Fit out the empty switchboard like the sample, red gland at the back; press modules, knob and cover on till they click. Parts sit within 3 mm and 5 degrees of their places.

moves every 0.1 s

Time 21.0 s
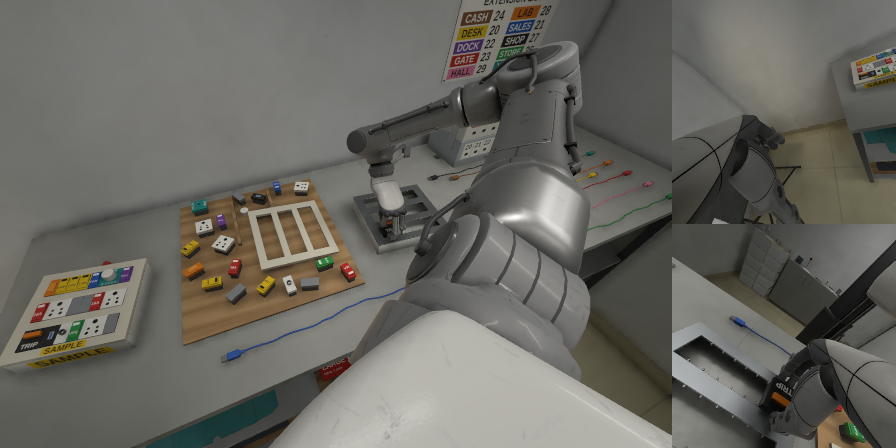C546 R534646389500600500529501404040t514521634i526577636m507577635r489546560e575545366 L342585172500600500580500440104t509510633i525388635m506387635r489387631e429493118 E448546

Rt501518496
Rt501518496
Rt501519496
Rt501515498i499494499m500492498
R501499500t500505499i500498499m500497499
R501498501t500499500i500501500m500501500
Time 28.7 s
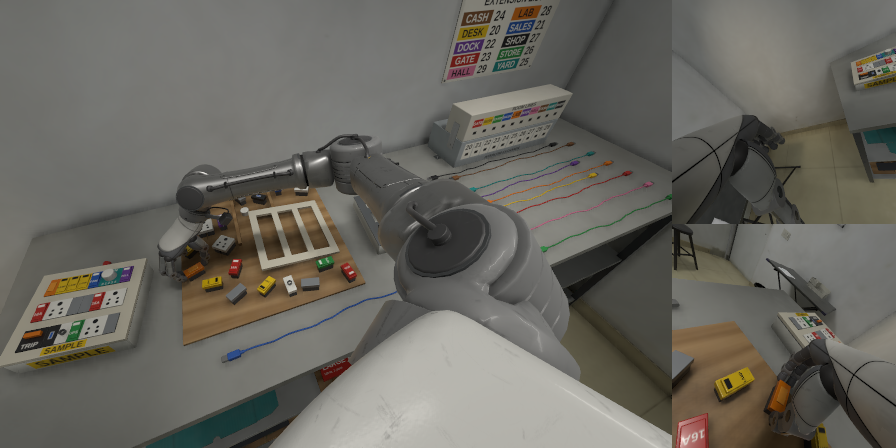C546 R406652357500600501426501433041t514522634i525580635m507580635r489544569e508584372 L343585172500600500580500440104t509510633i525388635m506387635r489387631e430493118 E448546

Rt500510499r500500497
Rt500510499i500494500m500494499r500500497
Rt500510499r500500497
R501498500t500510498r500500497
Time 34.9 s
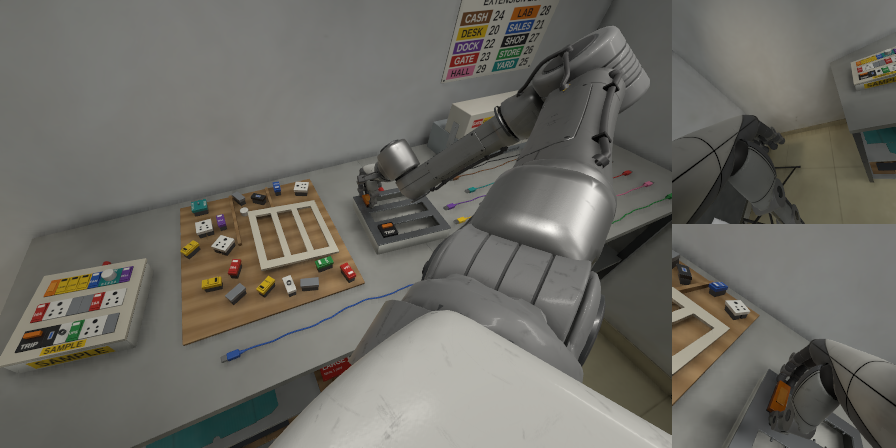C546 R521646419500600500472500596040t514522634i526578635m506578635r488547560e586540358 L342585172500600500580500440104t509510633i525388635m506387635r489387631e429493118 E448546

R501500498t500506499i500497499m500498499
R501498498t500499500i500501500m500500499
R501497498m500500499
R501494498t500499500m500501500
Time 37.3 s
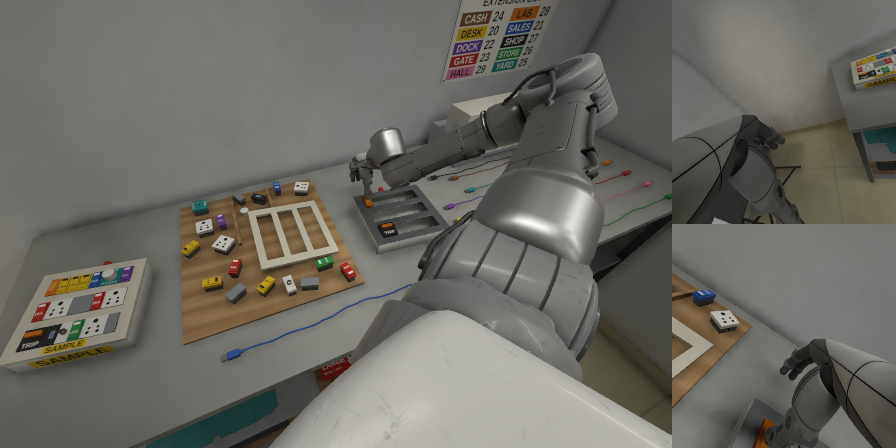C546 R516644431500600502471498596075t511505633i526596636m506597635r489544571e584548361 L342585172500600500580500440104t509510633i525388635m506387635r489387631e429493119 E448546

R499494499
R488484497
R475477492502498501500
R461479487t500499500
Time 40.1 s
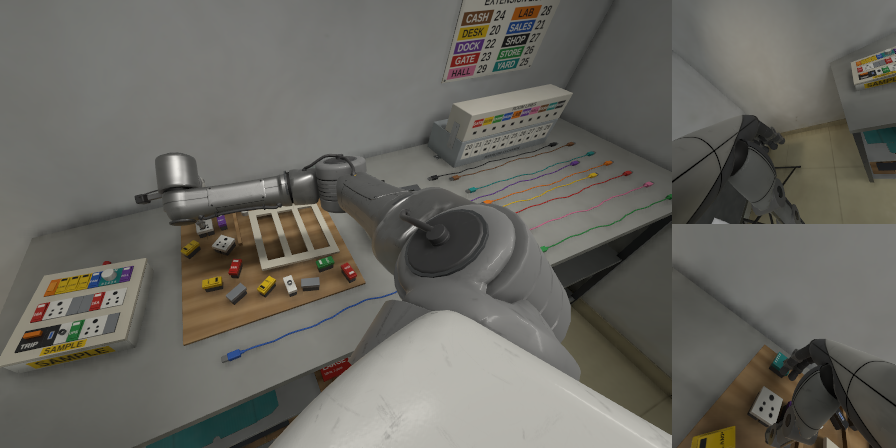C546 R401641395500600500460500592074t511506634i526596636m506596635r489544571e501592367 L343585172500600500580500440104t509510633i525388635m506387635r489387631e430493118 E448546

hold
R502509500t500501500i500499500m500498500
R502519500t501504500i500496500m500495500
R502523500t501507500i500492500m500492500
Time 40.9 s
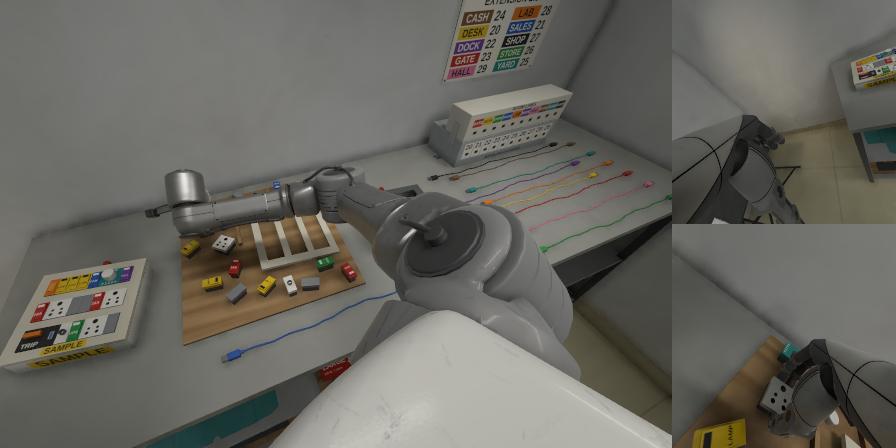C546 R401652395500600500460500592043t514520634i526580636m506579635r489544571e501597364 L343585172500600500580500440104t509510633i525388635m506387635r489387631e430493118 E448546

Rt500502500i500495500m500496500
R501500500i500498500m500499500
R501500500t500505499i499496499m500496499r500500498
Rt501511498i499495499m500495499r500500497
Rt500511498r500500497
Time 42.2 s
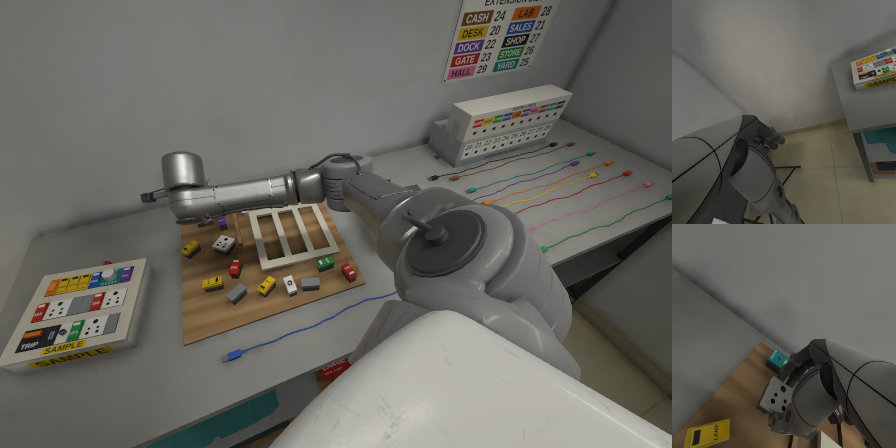C546 R405639395499600500461500592040t514521634i526578635m507578635r489545561e505592368 L343585172500600500580500440104t509510633i525388635m506387635r489387631e430493118 E448546

R549480504500502500500t501512498r500501499
R558489505t501512498r500502499e551491511
R560492506t501512498e554488509
R559495505499501499500t501512498e554487506
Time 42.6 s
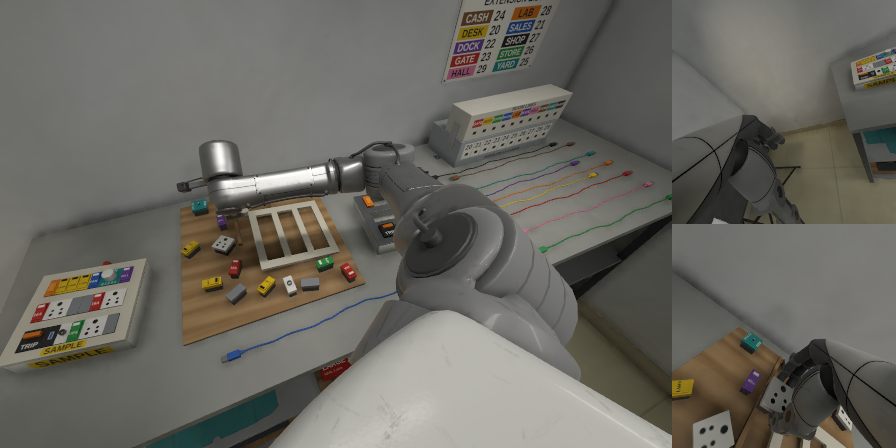C546 R427635398499600500463499593040t514521634i526578635m507578635r489547560e525588372 L343585172500600500580500440104t509510633i525388635m506387635r489387631e430493118 E448546

R559495504t501512498e554485503
R559496504500501499500t501512498e555482500
R560496504500501499500t501512498
R560497504499502500500t501512498
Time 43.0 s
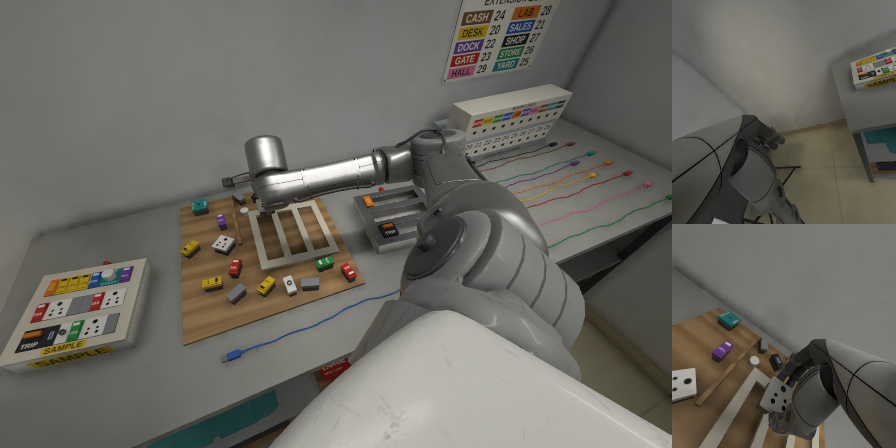C546 R451633399500600500464500593040t514521634i526578635m507578635r489547560e548581372 L342585172500600500580500440104t509510633i525388635m506387635r489387631e430493118 E448546

R560498504t501512498
R559499505t501512498
R559499505500501499500t501512498
R559498504t501512498e544453485
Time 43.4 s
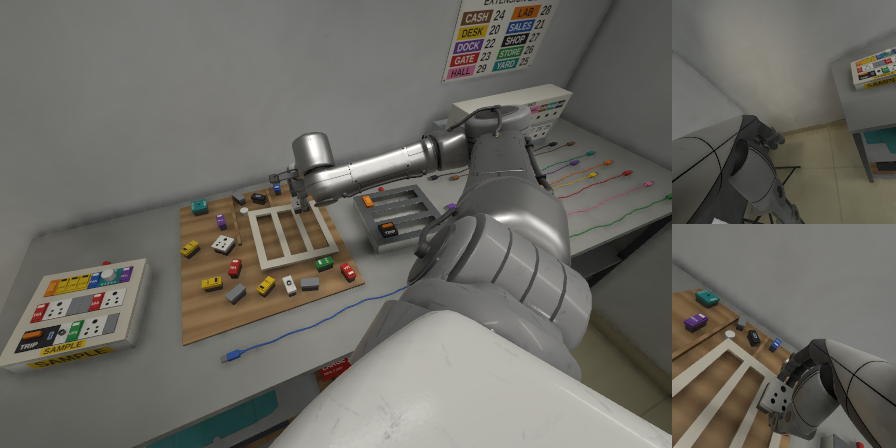C546 R475633401500600500466500594040t514521634i526578635m507578635r489547560e569568368 L342585172500600500580500440104t509510633i525388635m506387635r489387631e429493118 E448546

R559498504500501500500t501512498e539444483
R559499504500501500500t501512498e530438482
R559500504t501512498
R558501504500501500500t501512498
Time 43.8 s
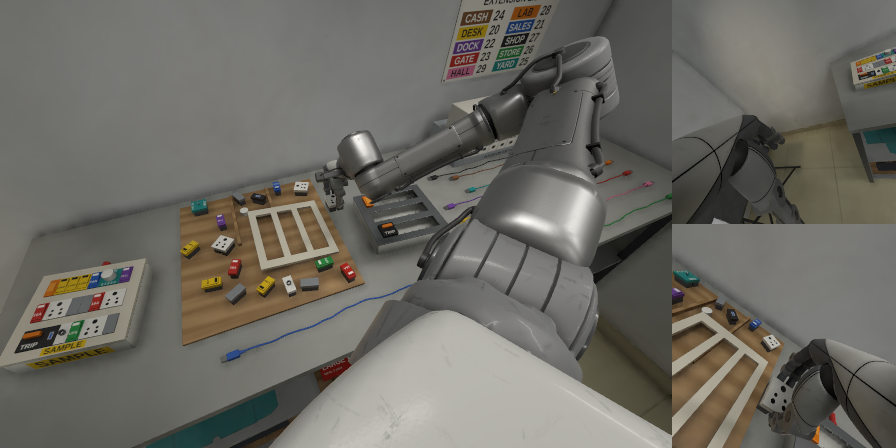C546 R495633403499600500466499594040t514521634i526578635m507578635r489547560e582543360 L342585172500600500580500440104t509510633i525388635m506387635r489387631e429493118 E448546

R557501504500502500500t501512498
R557502504t501512498
R557502503t501512498
R553503502499501500500t501512498
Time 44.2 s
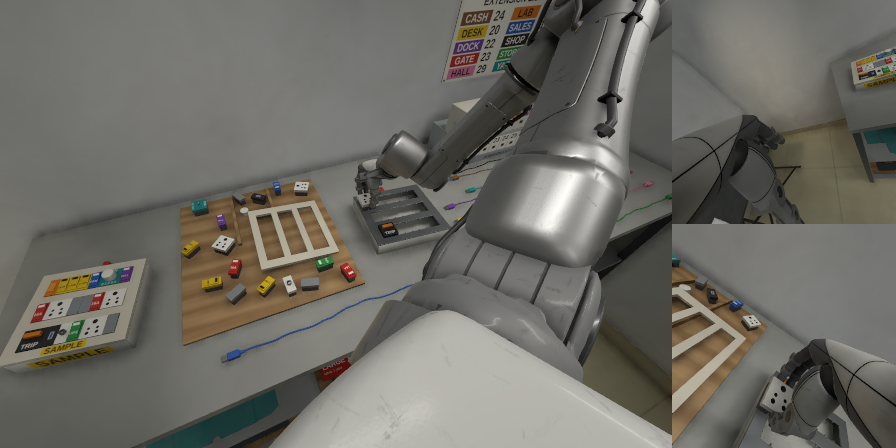C546 R518634405500600501468499595040t514521634i526578635m507578635r489547560e578517355 L342585172500600500580500440104t509510633i525388635m506387635r489387631e429493118 E448546

R546505502499502500500t501512498
R534506502499502500500t501512498
R522506501499502500500t501512498
R511503500t501512498
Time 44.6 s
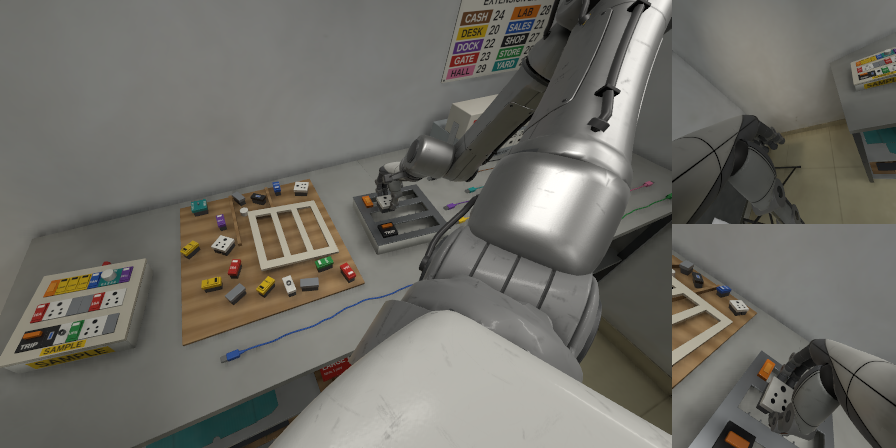C546 R533637406499600499470500596040t514521634i526578635m507578635r489547560e578514353 L342584172500600500580500440104t509510633i525388635m506387635r489387631e429493118 E447546

Rt501512498
R500499499500500499500t501512498
Rt501512498m500494498
Rt501512498
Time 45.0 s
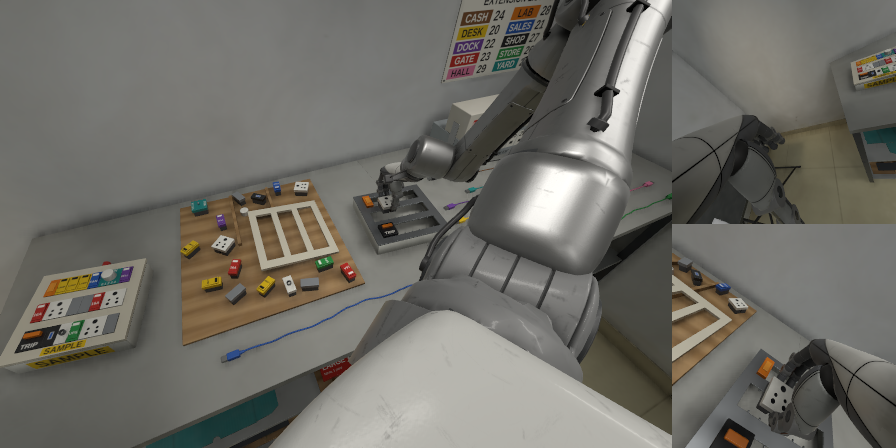C546 R534637406500600499471501596040t514521634i526578635m507578635r489547560e579514353 L342585172500600500580500440104t509510633i525388635m506387635r489387631e429493118 E448546

R501500499t501515498i499493499m500492498
R501505500497500499500t502524494i499488497m499488496r500499501
R501510500494500498500t502529493i499486497m499486495
R500512500493500498500t502528493
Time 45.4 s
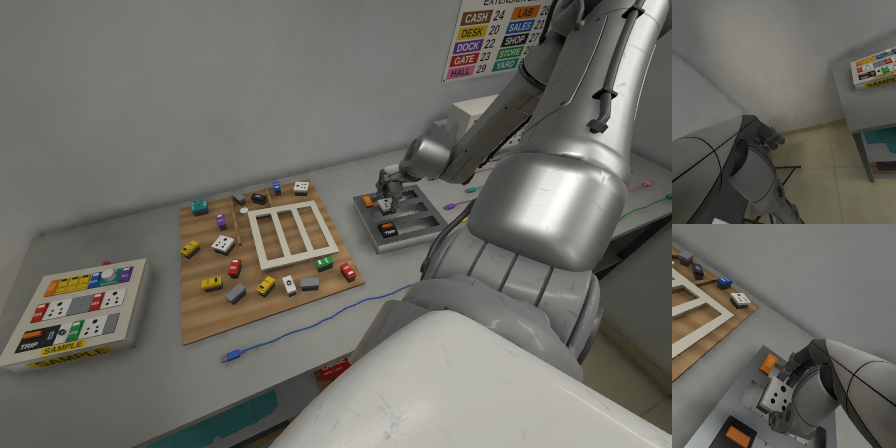C546 R534640406502600494471507595039t514522634i526577635m506577635r489546561e579516354 L342585172500600500580500440104t509510633i525388635m506387635r489387631e429493118 E448546

R500511500495500499500t502526494i498487497m500487496
R500507500t502524494i498488497m500488496r500501499
R501504500t502521495i499489498m500489497
R501502501t501520496i499490498m499490497
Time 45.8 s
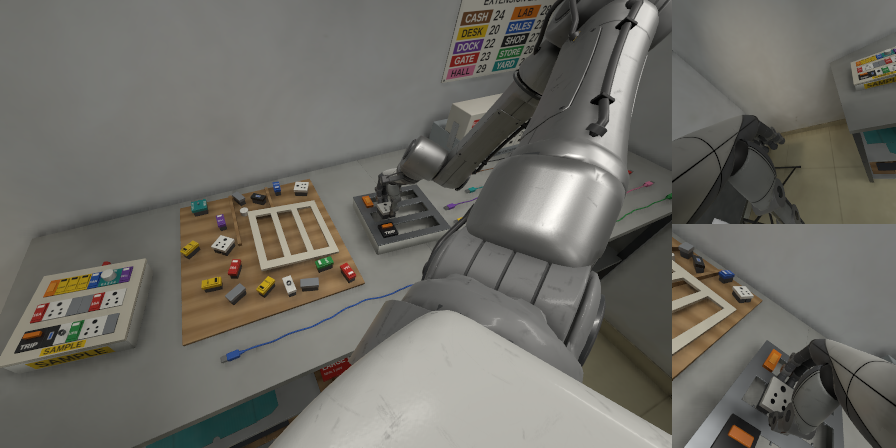C546 R534643406503599490471510595039t514521634i526577635m507577635r489547560e579519355 L342585172500600500580500440104t509510633i525388635m506387635r489387631e429493118 E448546

R500503501t501519496i499491498
R501504499504501501500t501518496
R502506496507501502500t501517497i499492499m500491498
R502508496508500502500t501518497
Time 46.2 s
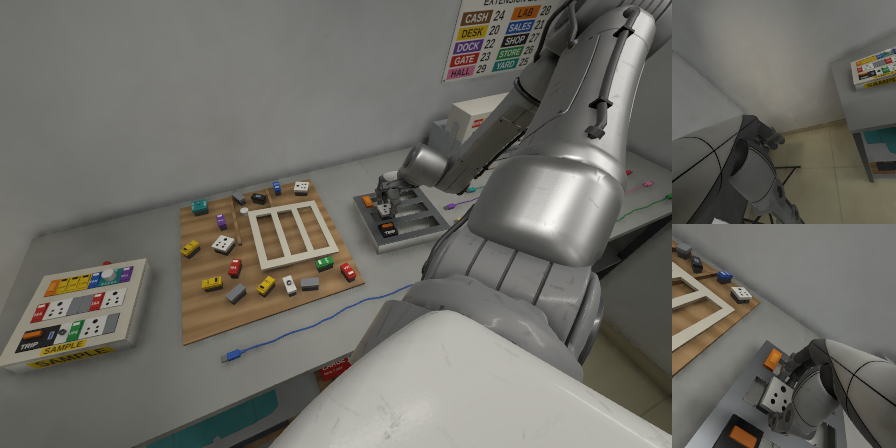C546 R534645407501600497471503596040t514521634i526577636m507577635r489547560e581522356 L342585172500600500580500440104t509510633i525388635m506387635r489387631e429493118 E448546

R502508496506500502500t501519496
Rt501518496i499492498
Rt501516497m499492497
Rt501515497i499493498
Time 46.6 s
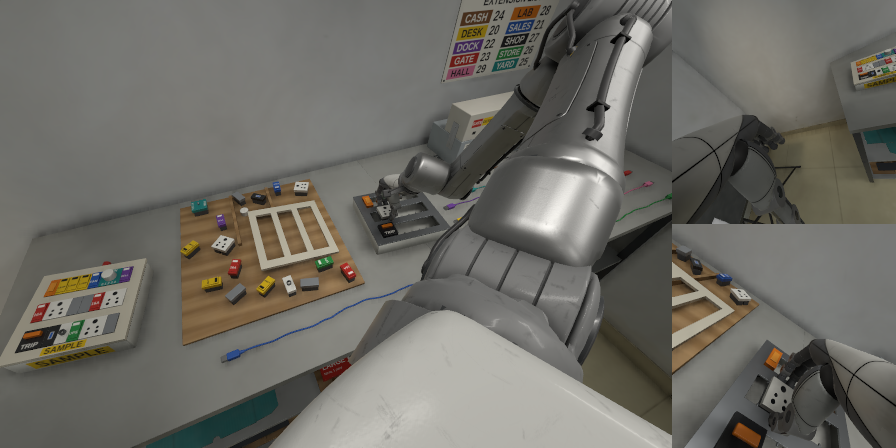C546 R534646406500600501471499596040t514521634i526577635m506577635r489547560e582524356 L342585172500600500580500440104t509510633i525388635m506387635r489387631e429493118 E448546

R501502499t502519496i499492498m500491497
Rt502524495i499490498m500489497
Rt502520496i499492498m500491497
R501500497t500507499i500497499m499497499
R502498496t500499500i500501500m499500500
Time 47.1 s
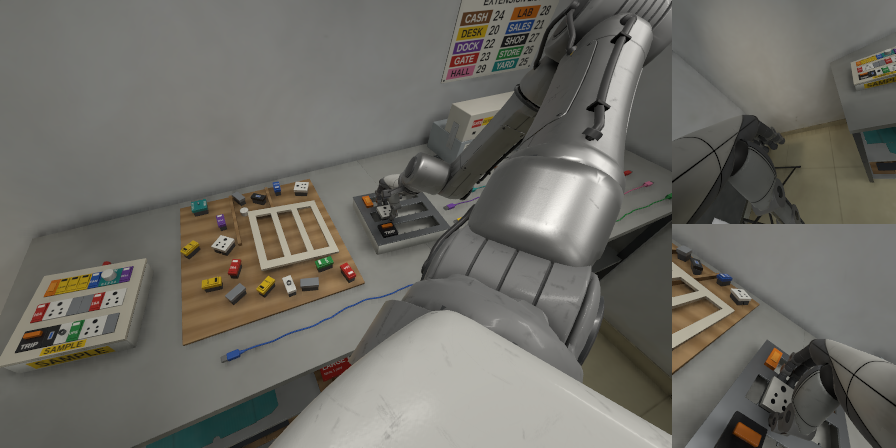C546 R534646406500600501471499596041t514521634i526578635m506578635r489547560e582524356 L342585172500600500580500440104t509510633i525388635m506387635r489387631e429493118 E448546

R502497496m499500500
R501494497t500498500i499500500m500500499
R501486497t500498500m500500499
R500479500501500500500t499496500i500502500m500501500
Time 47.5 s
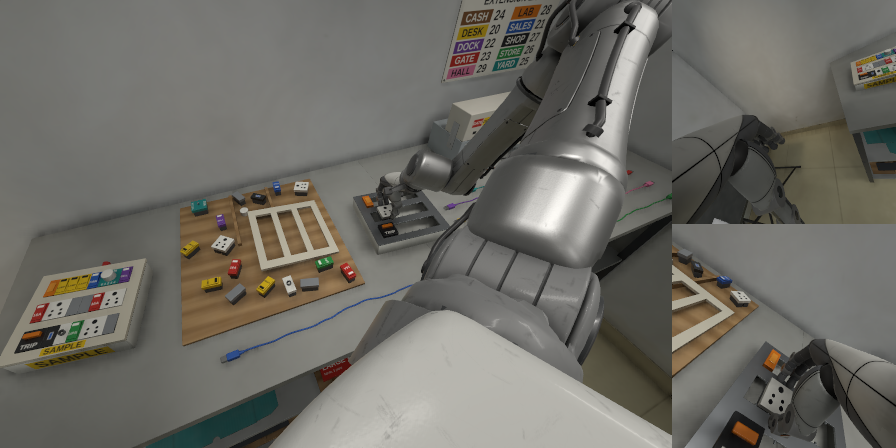C546 R534643405500600501471499596044t513518634i526579635m506579635r489547560e580520355 L342584172500600500580500440104t509510633i525388635m506387635r489387631e429493118 E448546

R496482510502500501500t499494500i500507500m500507500r500498503
R491491521503500501500t499492500i500511500m500510500r500497507
R490498526503500501500t498491500i500512500m501512500r500497507
R491501525503500501500t498491500i500510500m501511500r500499506
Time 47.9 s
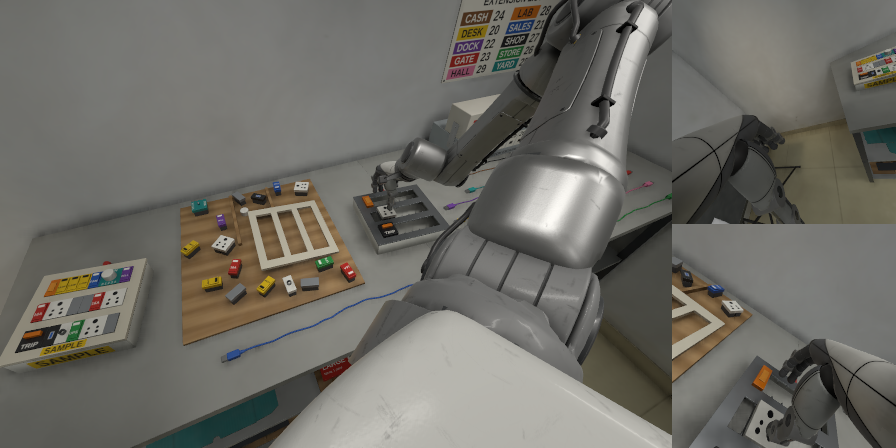C546 R531640413499600504471496596063t512510634i526590635m506590635r489544566e580520355 L342585172500600500580500440104t509510633i525388635m506387635r489387631e429493118 E448546

R494504517r500500504
R497506508t500498500i500503500r500500503
R499508502
R499508500r500500501
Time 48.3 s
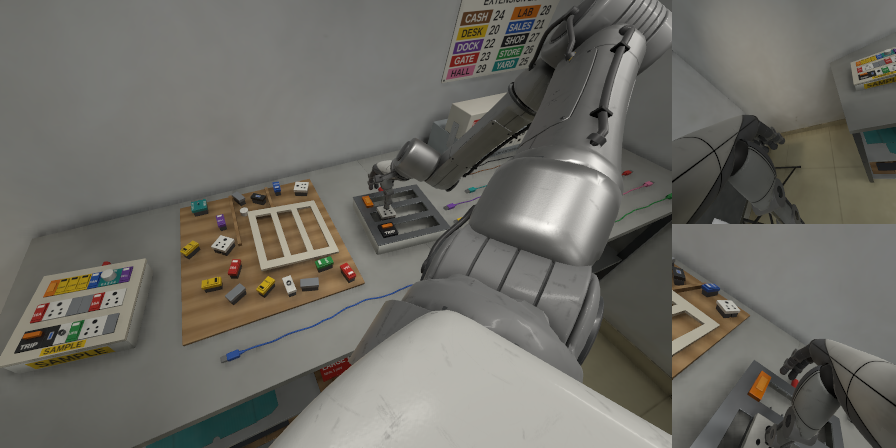C546 R529643418498600505471494596075t511505634i526596635m507597635r489544571e582526356 L342585172500600500580500440104t509510633i525388635m506387635r489387631e429493118 E448546

R500510499
R501513499
R501517499
R501520499
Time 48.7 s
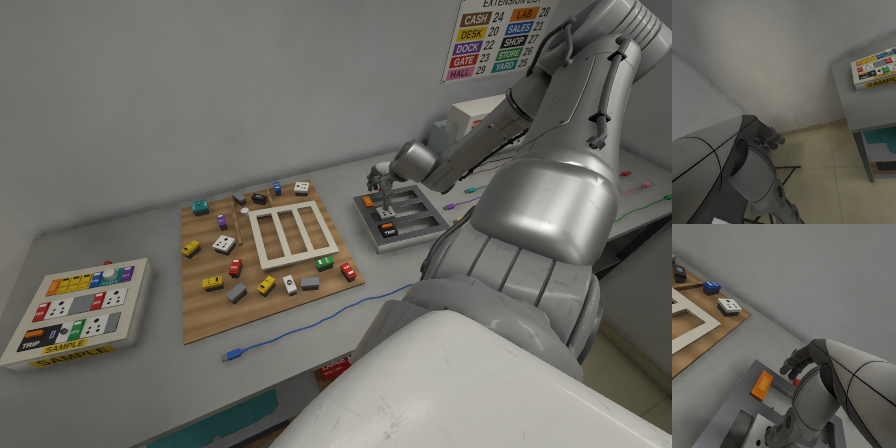C546 R529644419499600504471496596076t511504633i526596635m507597635r489544571e583529358 L342585173500600500580500440104t509510633i525388635m506387635r489387631e429493119 E448546

R502520498
hold
Rt500502501
hold
R501513499t500502501m500499500
